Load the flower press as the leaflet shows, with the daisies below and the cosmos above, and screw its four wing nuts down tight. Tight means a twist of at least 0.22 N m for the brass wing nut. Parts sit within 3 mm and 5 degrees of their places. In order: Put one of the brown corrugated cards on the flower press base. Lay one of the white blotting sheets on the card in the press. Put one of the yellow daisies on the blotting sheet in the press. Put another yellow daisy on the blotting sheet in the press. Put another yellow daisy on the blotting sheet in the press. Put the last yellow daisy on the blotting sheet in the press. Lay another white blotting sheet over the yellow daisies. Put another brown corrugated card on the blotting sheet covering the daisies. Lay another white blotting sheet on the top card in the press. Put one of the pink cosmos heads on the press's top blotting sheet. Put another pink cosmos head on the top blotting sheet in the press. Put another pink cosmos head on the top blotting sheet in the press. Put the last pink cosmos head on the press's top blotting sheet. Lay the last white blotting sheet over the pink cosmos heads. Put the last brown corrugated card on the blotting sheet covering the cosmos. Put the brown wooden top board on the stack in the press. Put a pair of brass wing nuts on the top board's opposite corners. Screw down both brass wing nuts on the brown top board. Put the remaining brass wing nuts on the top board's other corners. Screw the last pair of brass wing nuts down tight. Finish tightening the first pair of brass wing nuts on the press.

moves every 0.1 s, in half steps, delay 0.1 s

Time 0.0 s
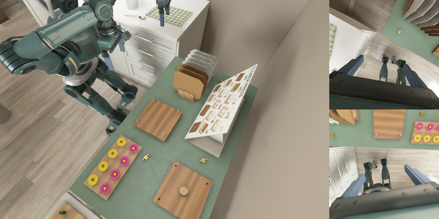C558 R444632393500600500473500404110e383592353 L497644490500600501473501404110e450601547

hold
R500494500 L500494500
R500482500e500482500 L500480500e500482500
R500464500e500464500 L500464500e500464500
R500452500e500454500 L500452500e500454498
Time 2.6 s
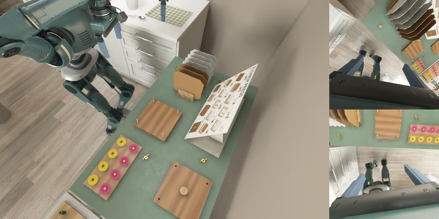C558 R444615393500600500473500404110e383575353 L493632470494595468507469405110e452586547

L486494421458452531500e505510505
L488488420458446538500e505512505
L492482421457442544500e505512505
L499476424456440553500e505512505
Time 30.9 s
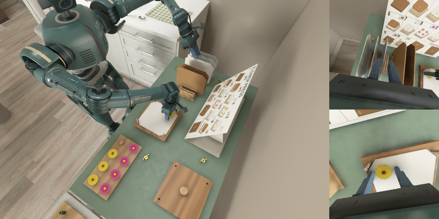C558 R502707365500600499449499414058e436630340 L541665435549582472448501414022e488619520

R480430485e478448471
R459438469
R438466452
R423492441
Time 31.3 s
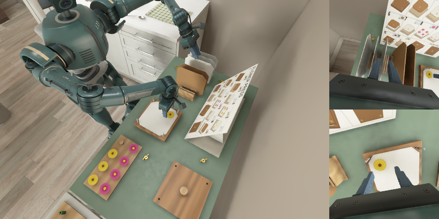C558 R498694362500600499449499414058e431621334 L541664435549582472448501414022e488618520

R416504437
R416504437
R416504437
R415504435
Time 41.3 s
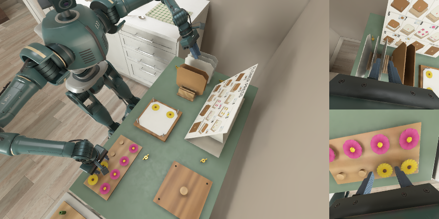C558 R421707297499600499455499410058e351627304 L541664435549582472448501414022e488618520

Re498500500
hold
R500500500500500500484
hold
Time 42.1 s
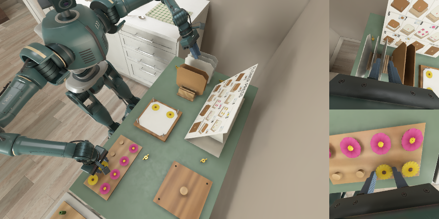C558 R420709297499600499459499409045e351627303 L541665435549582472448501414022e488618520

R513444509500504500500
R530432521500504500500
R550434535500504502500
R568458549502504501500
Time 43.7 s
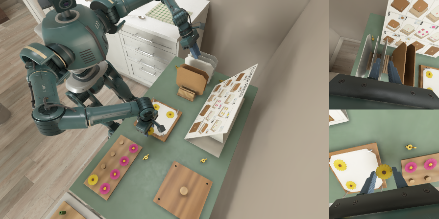C558 R478693337499600500450499413045e410617314 L541664435549582472448502414022e488618520

R555546540
R532556521
R510550506
R500530498
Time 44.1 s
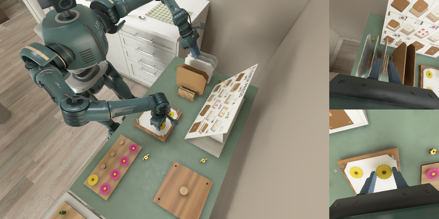C558 R490701345499600499450499414045e423623323 L542665435549582472448501414022e488618520

R498510499
hold
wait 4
R500500498500502500500
hold
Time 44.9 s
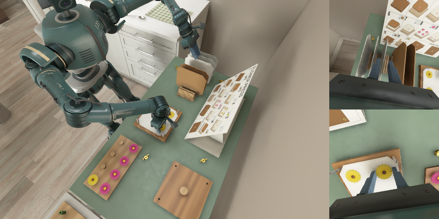C558 R490705345500600499450499414045e423626323 L541665435549582472448501414022e488618520

hold
hold
R500508500
R500514500500500500513
R498512500
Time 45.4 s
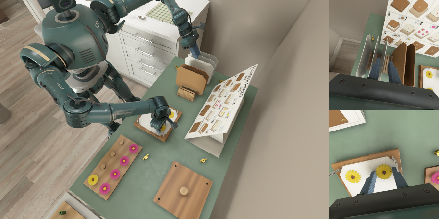C558 R490706345500600499449499414045e423626323 L541664435549582472448501414022e488618520

hold
R500500500
R500494500
R500470500
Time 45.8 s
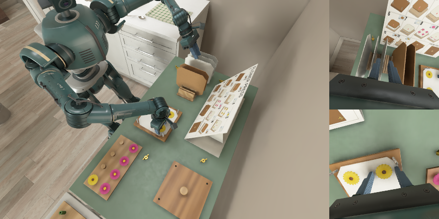C558 R490707345500600499449499414058e423627323 L541664435549582472448501414022e488618520

R497442497
R481432484
R463438468
R442464451e440468458
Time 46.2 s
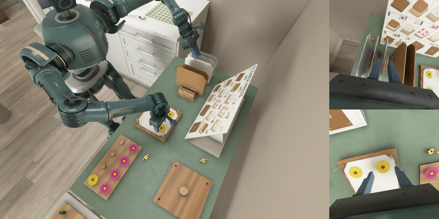C558 R488697344500600499449499414058e420621321 L542665435549582472448501414022e488618520

R427490440
R419504434
R419504434
R421504433
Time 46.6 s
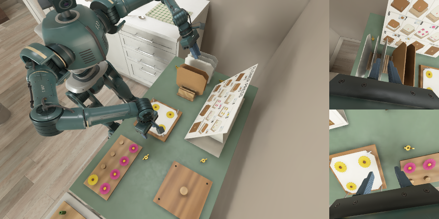C558 R473693332500600500449500414058e404617311 L541665435549582472448501414022e488619520

R421504433
R419504434
R419502434e413500481
R421502433
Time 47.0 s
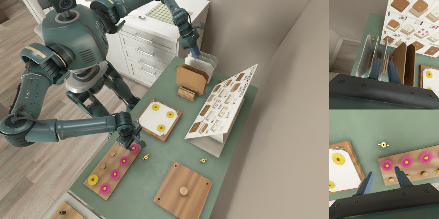C558 R456694318500600500449500414058e385619304 L541665435549582472448501414022e488619520

R421504433
R419506434
R419504434
R421502433
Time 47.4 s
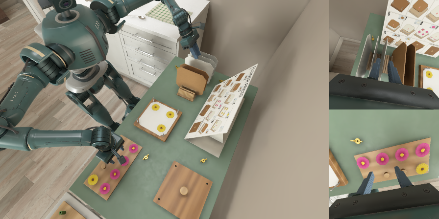C558 R438694303500600500449500414058e365621302 L541665435549582472448501414022e488618520

R422504435
R424516437
R429528440
R445536454
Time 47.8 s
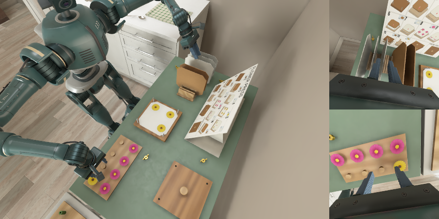C558 R421696290500600500449500414058e349626304 L541664435549582472448501414022e488618520

R463534470
R482522486
hold
hold
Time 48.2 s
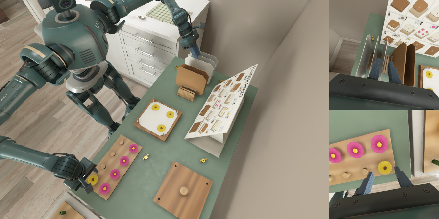C558 R412702283499600500449500414058e343628306 L541664435549582472448501414022e488618520

hold
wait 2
R502500501
hold
hold
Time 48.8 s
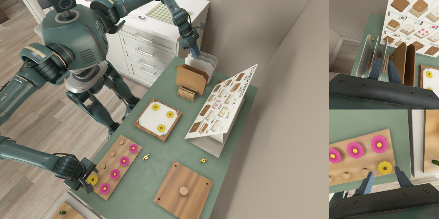C558 R412703283499600500449499414058e344628306 L541664435549582472448501414022e488618520

hold
R500506498500510500500
R500512498500520500500
R498516500500526500500
R498516500500528500500
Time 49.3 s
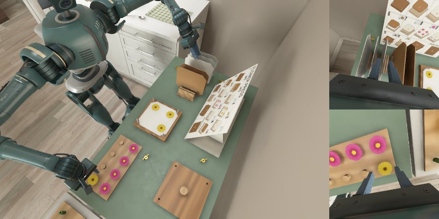C558 R412704282499600500443499418058e344628305 L541664435549582472448501414022e488618520

R500516500500530500500
R500516498500528500500
R498514499500524500500
R498512500500520500500
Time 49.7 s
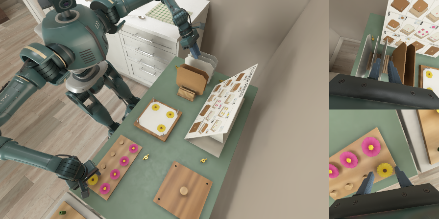C558 R412707282499600500427499432058e345629305 L541665435549582472448501414022e488618520

hold
hold
R500500500500500500500
R500500500500500500484
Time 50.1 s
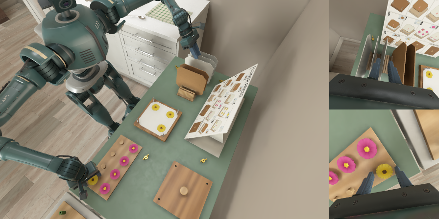C558 R411709283499600500421499439058e345629305 L541665435549582472448501414022e488618520

hold
hold
hold
R502484501500496500500
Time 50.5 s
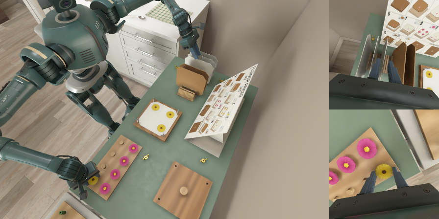C558 R411709283499600500421499439045e345629305 L541664435549582472448501414022e488618520

R506456507500490500500
R516436521500486500500
R529430540500484500500
R544446559500484500500
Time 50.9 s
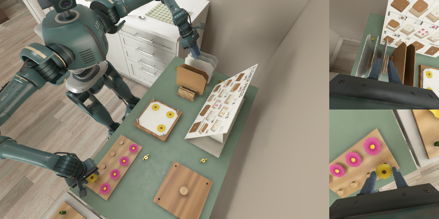C558 R413701284499600500425499434045e344628306 L541664435549582472448501414022e488618520

R556472573500486500500e543480491
R560492582500490502500
R562498583500492500500
R562500583502490500500
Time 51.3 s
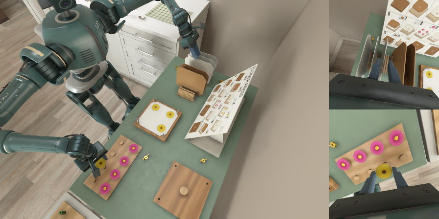C558 R424693299499600499432498427045e352624303 L541665435549582472448501414022e488618520

R561500584502490500500
R561500584500492500500e578482497
R562500583500492500500e583480502
R562500583502492500500e589482508
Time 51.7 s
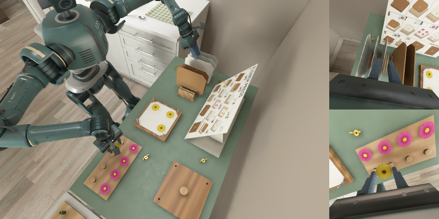C558 R438693317499600499437498423045e368621302 L541664435549582472448502414022e488618520

R562500581502492500500
R562500581501490498500
R561500584500490498500
R562500583500492498500
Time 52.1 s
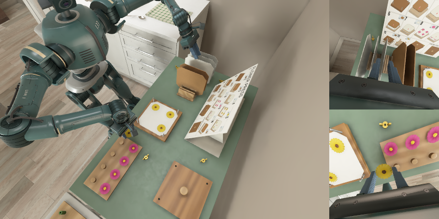C558 R452693335499600500442499418045e387618304 L541665435549582472448502414022e488618520

R562500583502492500500e588494537
R556512574502492500500e580500539
R547534562500492500500e570514538
R531552542e548526527
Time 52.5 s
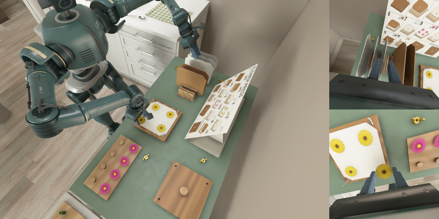C558 R466694352499600500447499415045e406618312 L541664435549582472448501414022e488618520

R515556517e524530513
R502542501e507520502
hold
R500502500500500498500
